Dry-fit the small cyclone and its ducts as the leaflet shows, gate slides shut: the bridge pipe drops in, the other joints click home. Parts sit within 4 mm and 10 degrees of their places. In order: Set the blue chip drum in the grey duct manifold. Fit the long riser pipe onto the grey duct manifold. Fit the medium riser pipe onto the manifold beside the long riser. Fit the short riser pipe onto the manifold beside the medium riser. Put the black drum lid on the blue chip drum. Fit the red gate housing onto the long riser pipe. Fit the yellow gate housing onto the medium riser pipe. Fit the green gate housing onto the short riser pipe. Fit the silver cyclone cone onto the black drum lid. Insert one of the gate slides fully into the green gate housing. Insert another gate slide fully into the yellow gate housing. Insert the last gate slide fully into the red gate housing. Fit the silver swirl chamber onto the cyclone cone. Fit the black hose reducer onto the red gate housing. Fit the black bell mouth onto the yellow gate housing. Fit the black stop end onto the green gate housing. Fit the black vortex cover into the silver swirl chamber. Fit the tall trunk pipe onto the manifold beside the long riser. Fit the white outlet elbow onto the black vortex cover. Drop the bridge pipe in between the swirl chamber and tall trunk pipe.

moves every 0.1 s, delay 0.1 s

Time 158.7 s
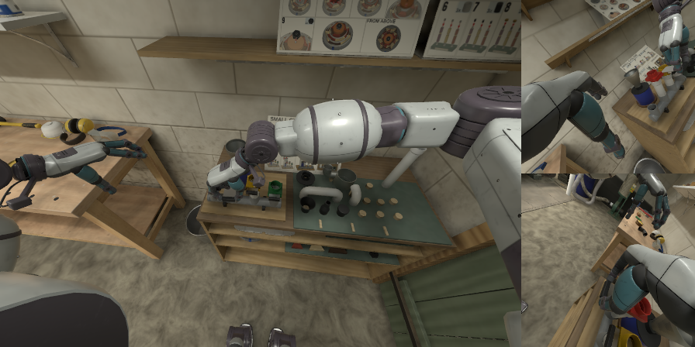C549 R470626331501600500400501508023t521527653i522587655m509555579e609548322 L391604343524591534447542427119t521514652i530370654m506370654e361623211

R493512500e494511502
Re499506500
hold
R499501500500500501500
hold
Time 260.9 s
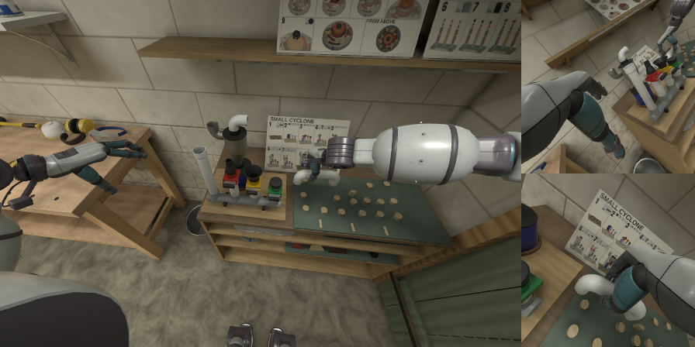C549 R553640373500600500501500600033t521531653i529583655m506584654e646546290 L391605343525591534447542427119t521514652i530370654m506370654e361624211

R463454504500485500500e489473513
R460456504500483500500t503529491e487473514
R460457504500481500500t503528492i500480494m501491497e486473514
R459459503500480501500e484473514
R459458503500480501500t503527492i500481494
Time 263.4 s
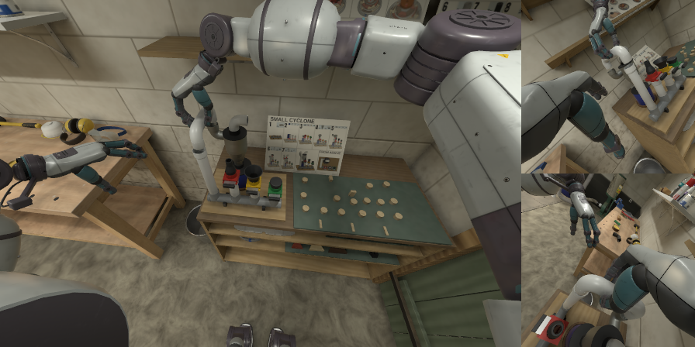C549 R448581376501600500401501510033t521530653i531583655m507584655e579525332 L391604343524591534447542427119t521514652i530370654m506370654e361623211

Rt503525493i499483495m500492497
R501500500
hold
Rt504526493m500491497
R499500501499501500500t504527492i499481494
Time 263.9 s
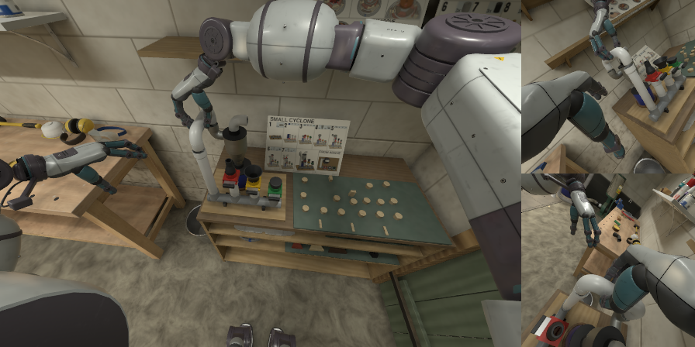C549 R448582376500600500401500510033t521530653i530583655m506584655e578525332 L391605343525591534447542427119t521514652i530370654m506370654e361624211

R499501502498501501500
R498502503497501501500
R499503503497501500500t503529492
R499504502
R500505501
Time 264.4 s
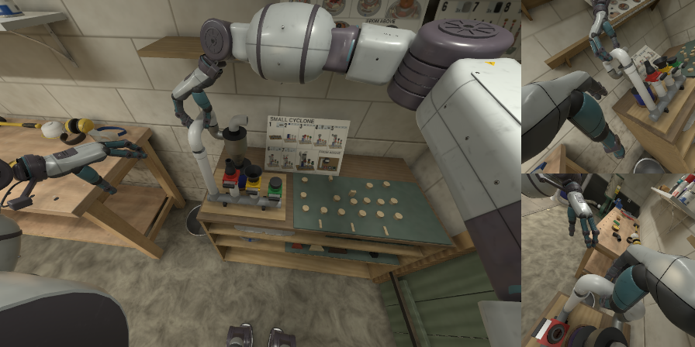C549 R447583376500600496401500512033t522530653i530583655m506584655e577527333 L391605343524591534447542427119t521514652i530370654m506370654e361624210

R500505501
R500504502t503528492e500499500
R500504502
R500503501501500500500
R500504500502500500500
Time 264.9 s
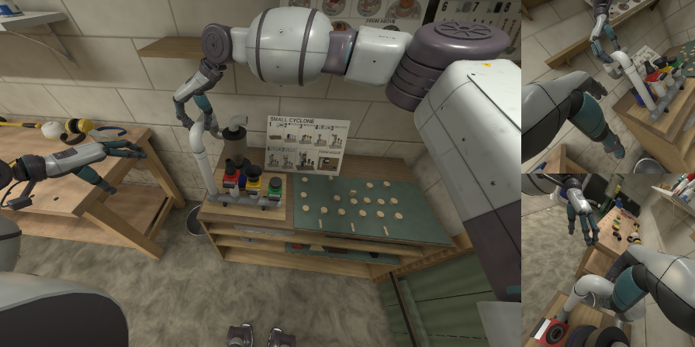C549 R447585377500600496401500512033t521530653i530583655m506584655e576528333 L391604343525591534447542427119t521514652i530370654m506370654e361623211

R501504499502500500500
R501505499502501500500
R500507499
R500508498502500500500
R500509498
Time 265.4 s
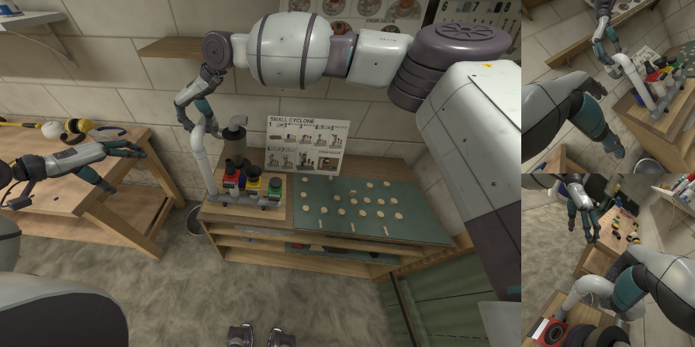C549 R447588377500600499401500512033t521530653i530583655m506584655e577528333 L391604343525591534447542427119t521514652i530370654m506370654e361623211

R500506499
R500503500
hold
hold
Rt502514497i500490497m500495498
Rt501500500i500499500m500499500
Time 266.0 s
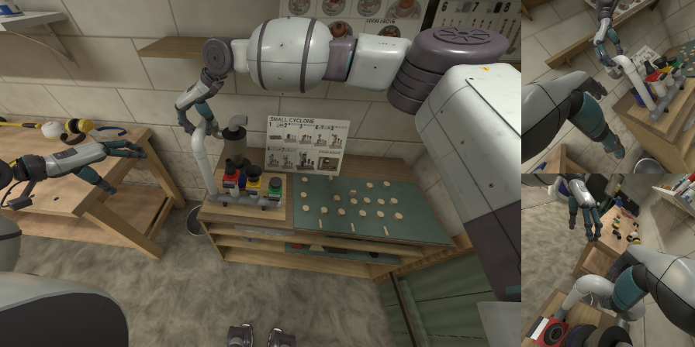C549 R447590377500600501401500512034t521530653i530584655m506584655e578529333 L391604343525591534447542427119t521514652i530370654m506370654e361623211

Rt500499500i500501500m500501500
hold
Rt500500499i500501500m500501500
Rt500499500i500501500m500501500
Rt500496500i500505500m500505500
Rt500492500i500510499m500509499
Rt500494500i500508499
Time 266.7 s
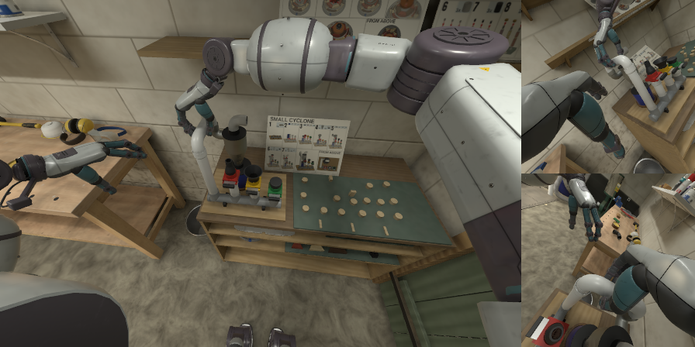C549 R447590376500600501401500512040t521527653i530587655m506587655e578529333 L391604343525591534447542427119t521514652i530370654m506370654e361623210

Rt501497500m500504500
hold
hold
R500495500i500499500
R500486500
R501477497e501484497
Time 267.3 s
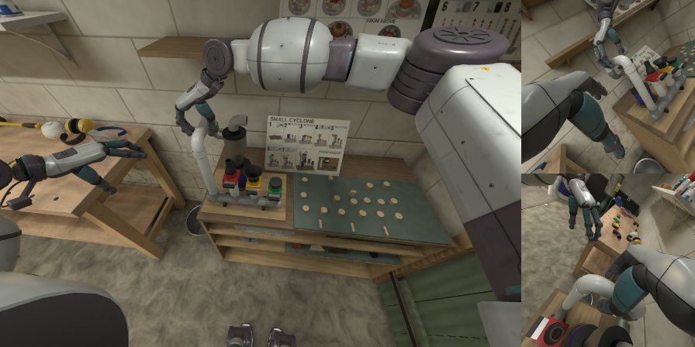C549 R447590376500600500401500512053t522521653i530595654m506595655e578529333 L391604343525591534447542427119t521514652i530370654m506370654e361623210

R504472492e505479496
R511475481
R520488467
R526496459
R528499456500500500500e536487486
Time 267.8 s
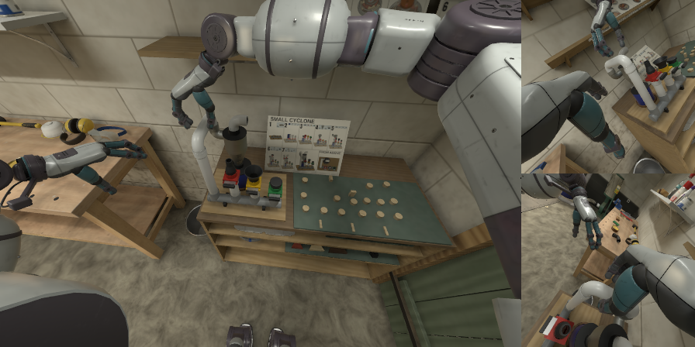C549 R451579369500600501401500512053t522521653i530594654m506595655e585521330 L391605343525591534447542427119t521514652i530370654m506370654e361624210

R527500455e534487485
R526499455e533489484
R525500456e531491483
R525500458
R522500464
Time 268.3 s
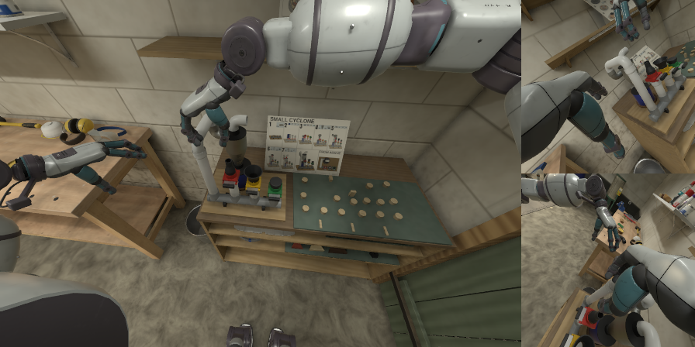C549 R465579346500600502401499512053t522521653i530594654m506595655e603515322 L391604343525591534447542427119t521514652i530370654m506370654e361624211

R517501473
R510501484
hold
hold
R499500500
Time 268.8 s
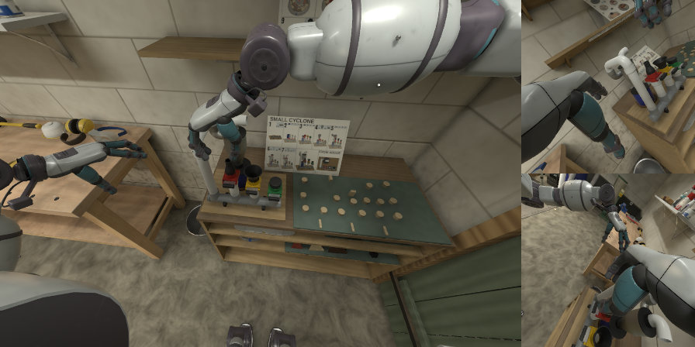C549 R472579334499600501401499512053t522521653i530594654m506595655e611514317 L391604343525591534447542427119t521514652i530370654m506370654e360624211

hold
hold
hold
hold
hold
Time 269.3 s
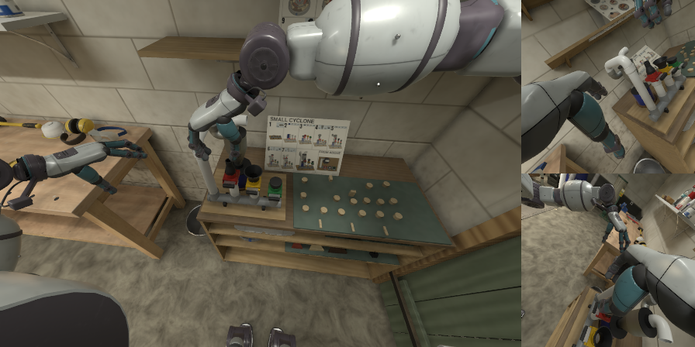C549 R472579334500600501401500512053t522521653i530594654m506595655e611514317 L391604343524591534447542427119t521514652i530370654m506370654e361624211

hold
hold
hold
hold
hold
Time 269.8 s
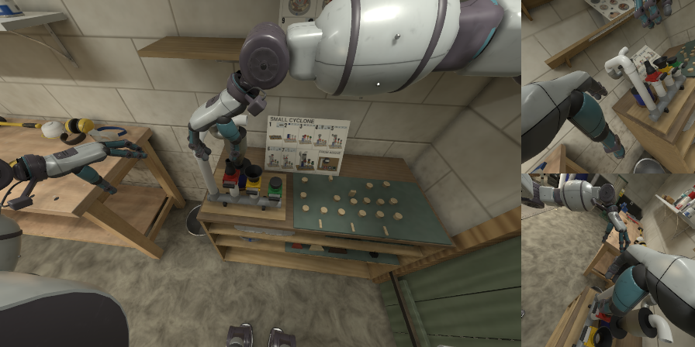C549 R472579334500600501401500512053t522521653i530594654m506595655e611514317 L391605343525591534447542427119t521514652i530370654m506370654e361624211

hold
hold
hold
hold
hold
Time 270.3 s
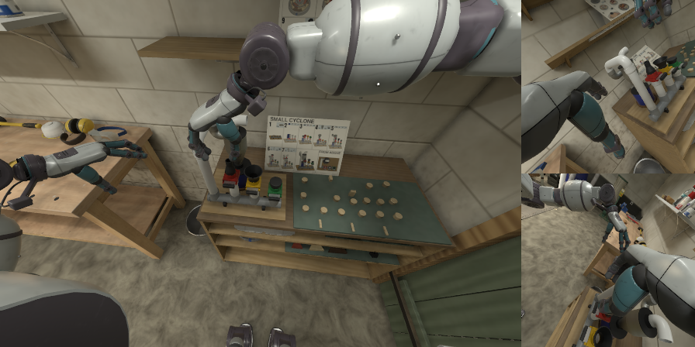C549 R472579334500600501401500512053t522521653i530594654m506595655e611514317 L391605343525591534447542427119t521514652i530370654m506370654e361624211

done
